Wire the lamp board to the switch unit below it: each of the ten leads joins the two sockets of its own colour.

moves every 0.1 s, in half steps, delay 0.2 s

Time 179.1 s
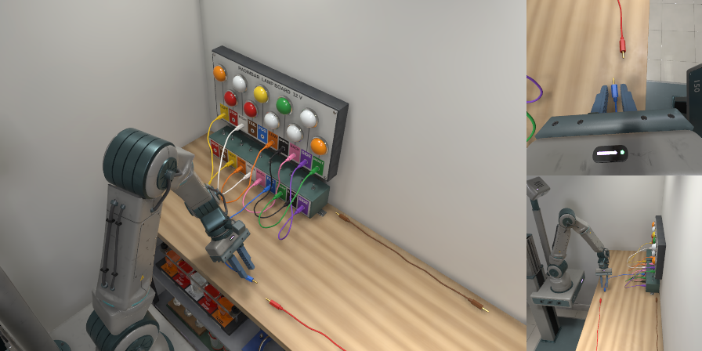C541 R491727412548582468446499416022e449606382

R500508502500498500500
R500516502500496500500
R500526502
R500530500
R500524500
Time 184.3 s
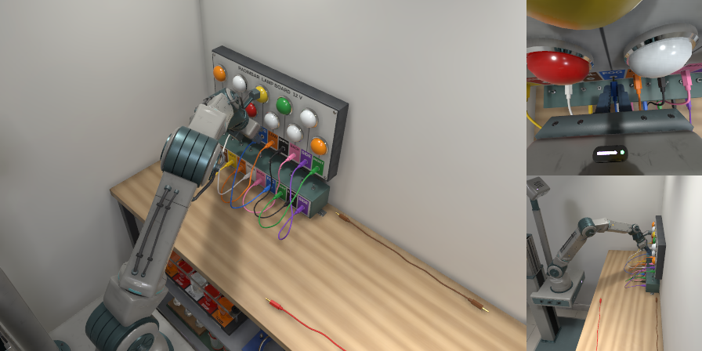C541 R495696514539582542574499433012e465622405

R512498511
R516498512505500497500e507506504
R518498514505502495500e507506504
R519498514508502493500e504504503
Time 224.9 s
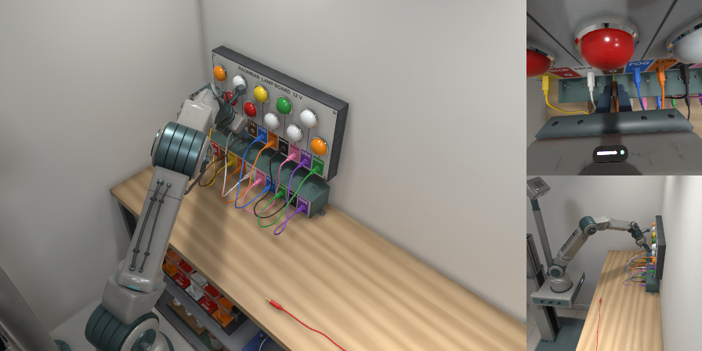C541 R485695520539582542574498433012e459623410

R509500508
R508500510
R510500510e509510506
R510500510502500498500e509508504
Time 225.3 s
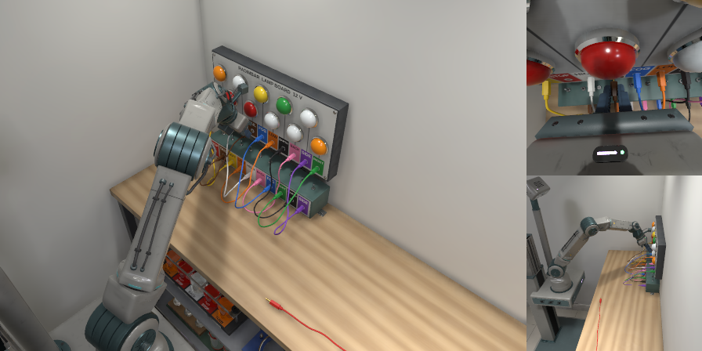C541 R487696521539582542574498433012e460625412

R512500509505500497500
R514500511
R516500512505502497500
R518500512505502495500
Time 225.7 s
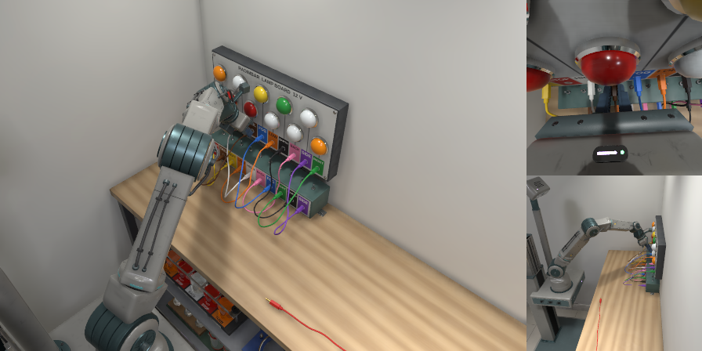C541 R488696522540581542574499433012e461626413

R518498510505502495500
R524498513505502495500
R524498513
R522498513
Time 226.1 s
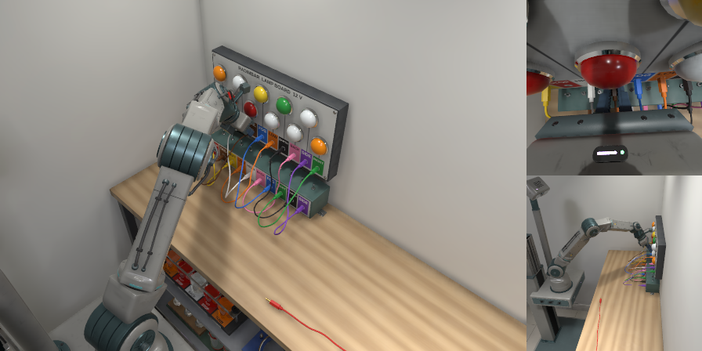C541 R489696523541581543574499433012e461626413

R518500510
R515500507505500497500
R511500504502500498500
R509500504
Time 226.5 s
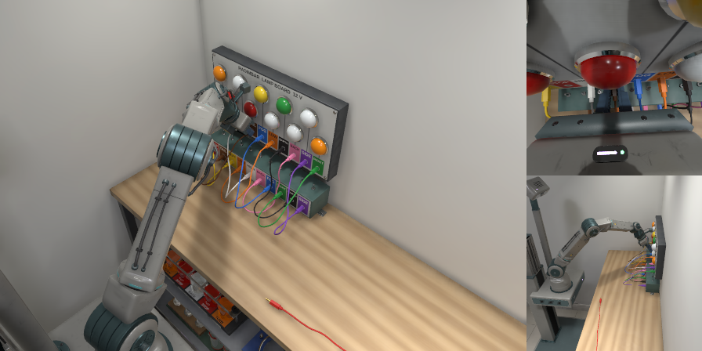C541 R489696523541581543574499433012e461626413

R506500501498502500500
R500500500
R498500498498500500500
hold
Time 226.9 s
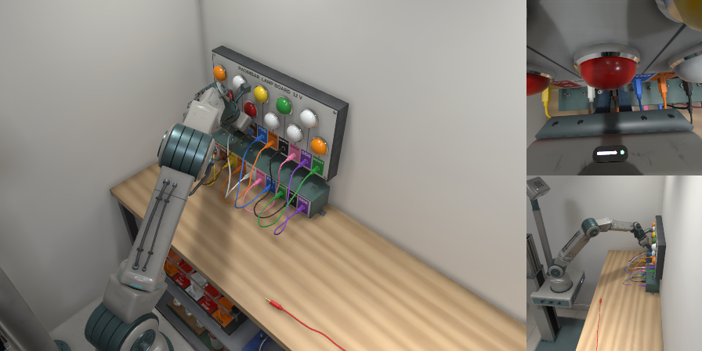C541 R489696523540581542574499433012e461626413

hold
R498500498500500502515
hold
hold
hold
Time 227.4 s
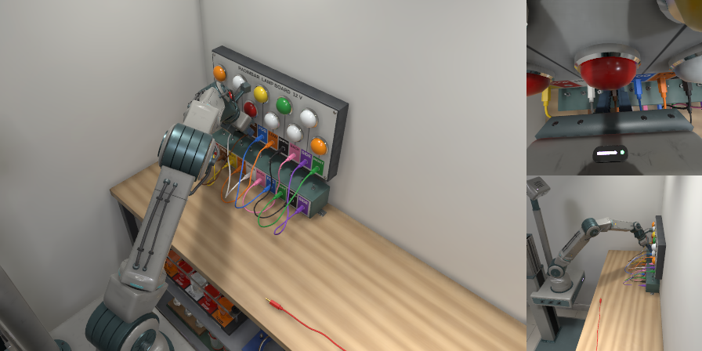C541 R489696523540581543574499433012e461626413

hold
hold
R500498498
R496488481
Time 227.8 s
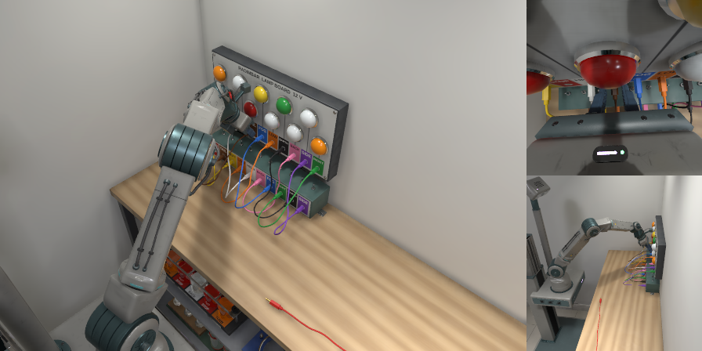C541 R488696523539582542574499433027e461626413

R491476457
R491468425498490502500
R501472398495480503500
R513480380491472506500
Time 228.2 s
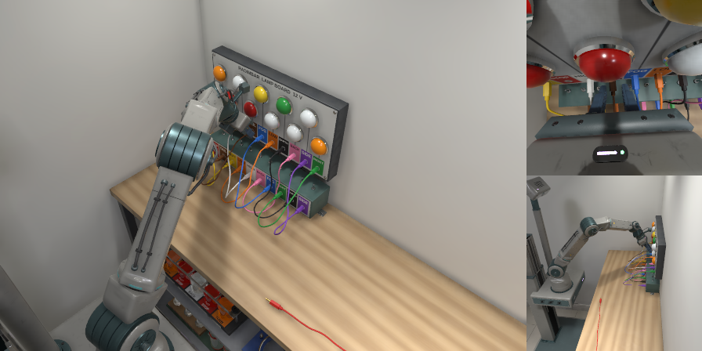C541 R487693519539582543574499433027e460623409

R518488375486466509500
R522494376481460510500e524472395
R526500377480456510500
R528504375476452509500
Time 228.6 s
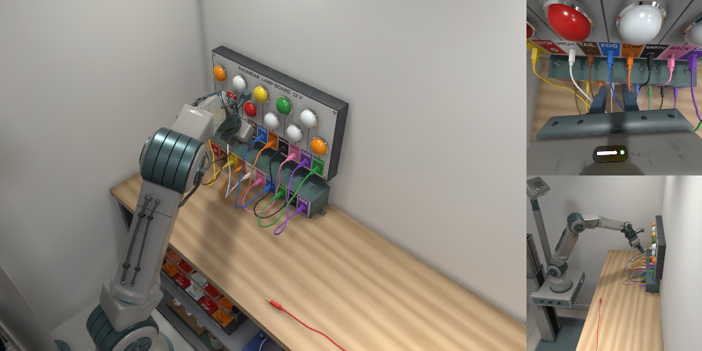C541 R488689497529585544585499447027e460612389

R526506377476450509500
R526510377476446505500
R528512375479446504500e524500425
R528514375483444503500e523504421
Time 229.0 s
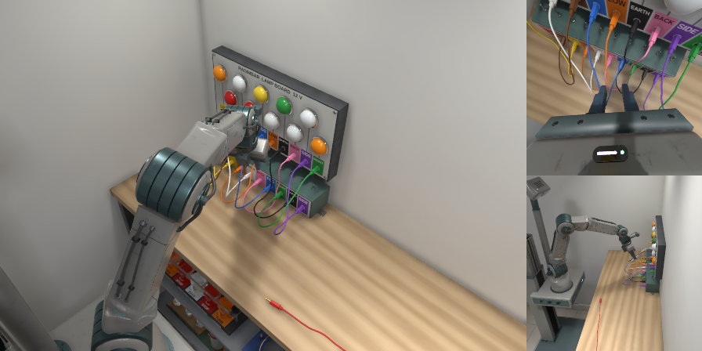C541 R493689476513592537596498472027e465609371

R528516375487444501500e521508419
R526520375492444500500e519512412
R526522375496444499500
R528528375502446502500
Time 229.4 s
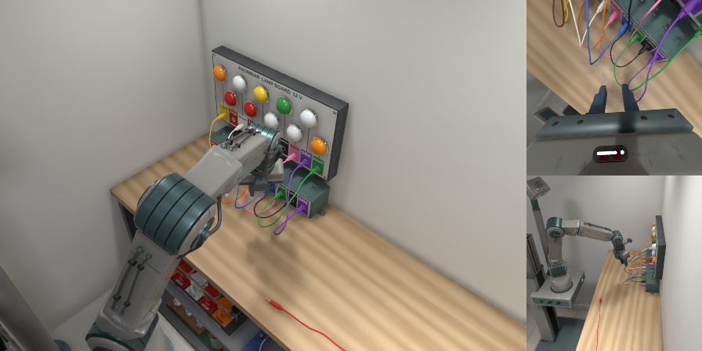C541 R498693448497596526599499514027e468609355

R528532375504448503500
R528540379505452503500
R526548385507454506500
R525562393507458508500
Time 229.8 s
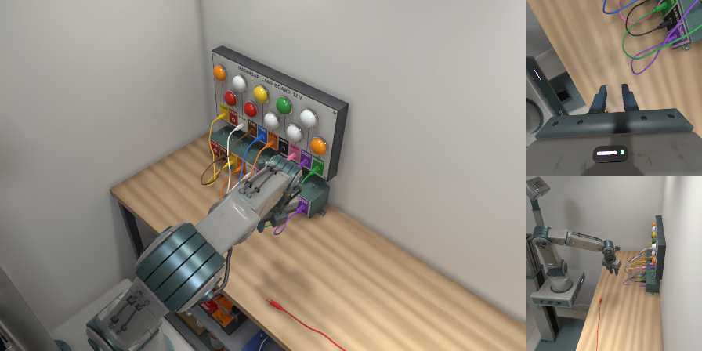C541 R503698423487596523587500550027e473614334

R523576401505462505500
R516584422504468503500
R510586445502474502500
R507578469500482502500
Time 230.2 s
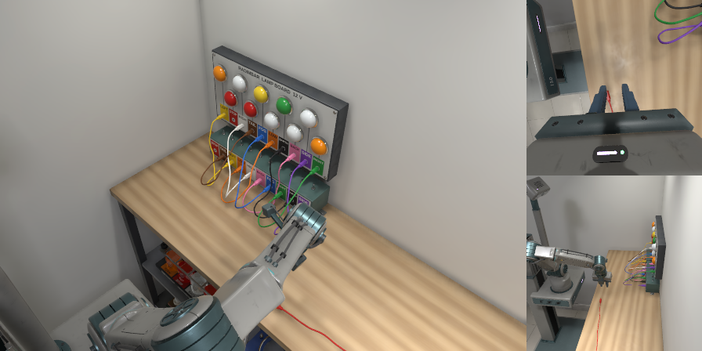C541 R508710400477595522569500573027e480627315

R503564486498490500495
R501538496
R500516500500500500500
hold
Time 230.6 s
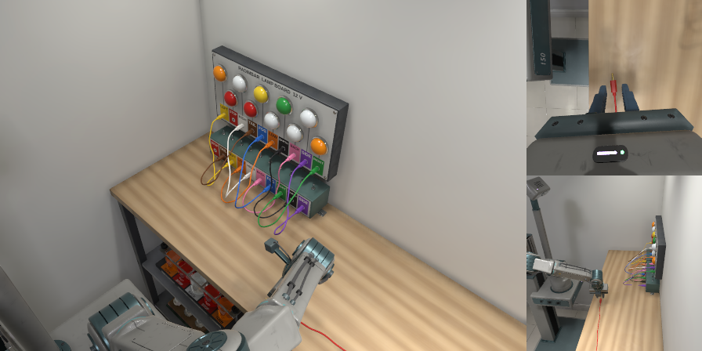C541 R509725392472594520558500581027e487636310

hold
R500498500
hold
hold
R500508498500498500500
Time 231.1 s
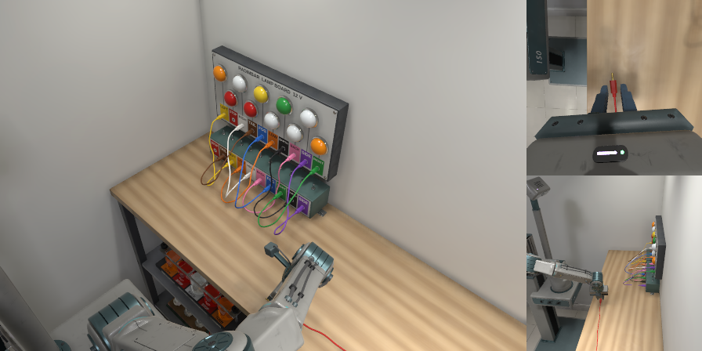C541 R509728392472594520558500582022e487637310

R501518496
R500526498500498500500
R500528500
R498522500
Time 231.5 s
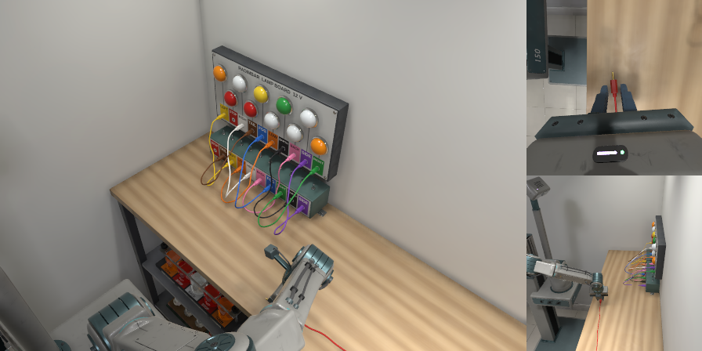C541 R509730392472594519557500582022e488638310

R500514498
hold
hold
hold
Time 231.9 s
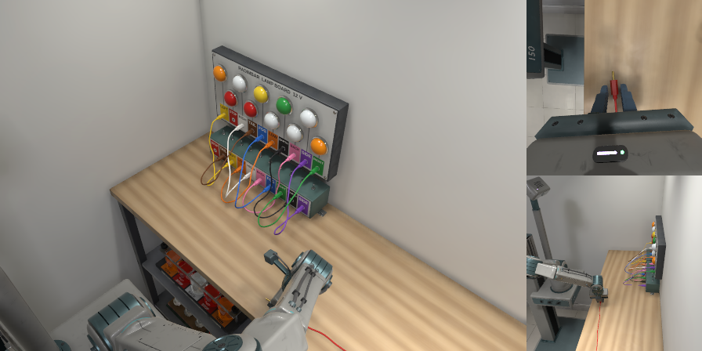C541 R509734392472594519557500582022e490639310

R500500500500500500478
hold
hold
hold
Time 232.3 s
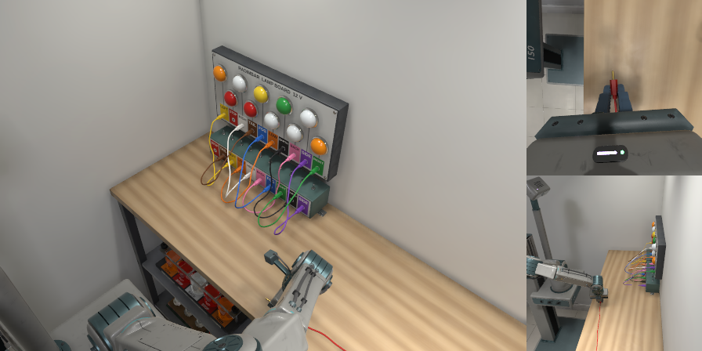C541 R509734392472594519557500582012e490639310

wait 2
R497476514e495492503
R493454531500504500500e493482513
R484446564500512500500e496468538
R472454592500520500500e504462560
R464462615500526500500e506458579
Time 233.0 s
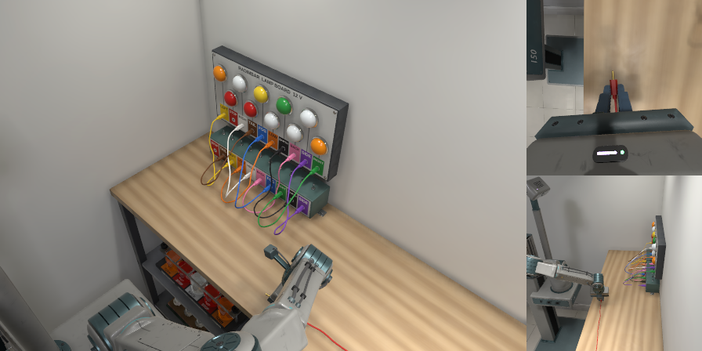C541 R509730394472594520557500582012e489638311

R456468622500530500500e502456588
R450472620500536500500e493454592
R446472619500538500500
R441468616502542500500
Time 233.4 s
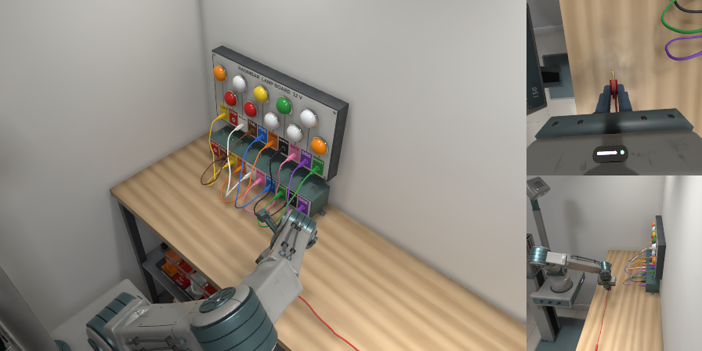C541 R504722412475594523568500573012e490630326

R439466614502544500500
R436466609502546500500
R436464609500548500500
R435464607500550500500
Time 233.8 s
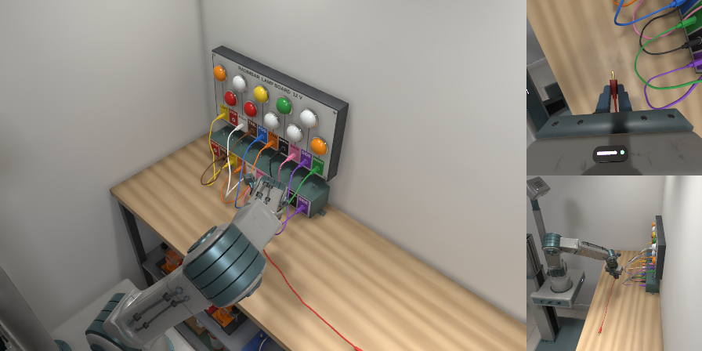C541 R492715439484594529587500549012e484619346

R433462606500550500500
R431462606500550500500
R431460606502548498500e440488581
R431460604502548498500
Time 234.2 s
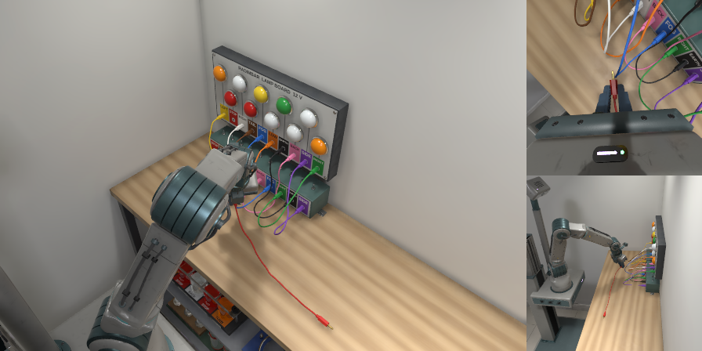C541 R479708461495594533599500517012e470610366

R431460602500548500500
R431460604500548500500
R429462606500546500500
R431462606502544500500
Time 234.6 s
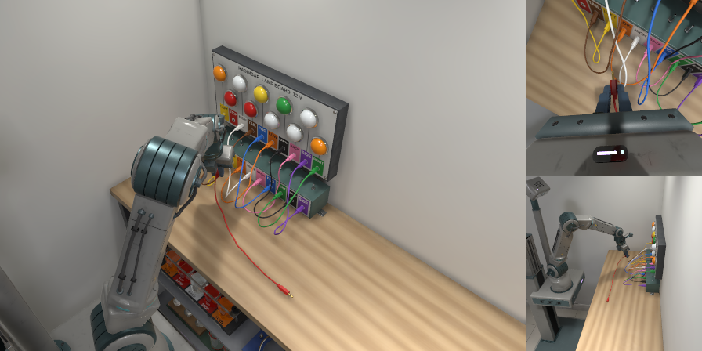C541 R466700482507594533599499483012e459609382

R435464607502540500500e475544601
R440466612502538500500e473556609
R447470614500534500500
R464482611500530500500
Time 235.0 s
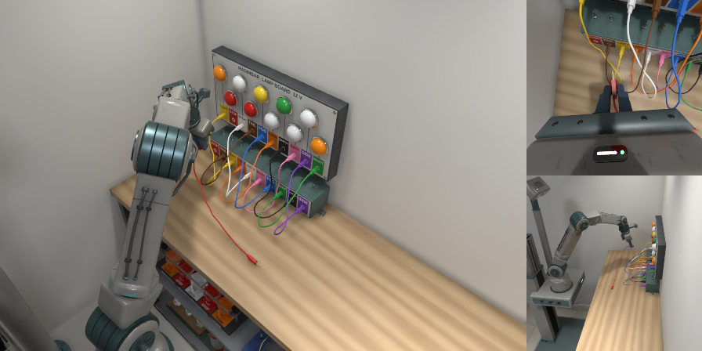C541 R454693501516594530590499457012e453616402

R487498601502524498500
R510524580502516498500
R523550554502508500500
R521584527502504500500
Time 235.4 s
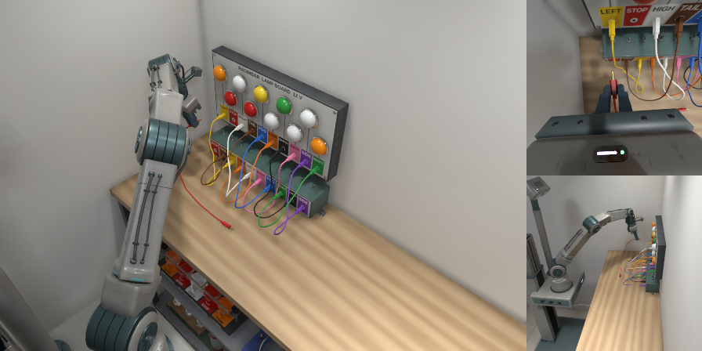C541 R445689526523594525577498436012e446631424

R509606508
R503616495e519516508
R506610489e521516506
R513594486e519516506
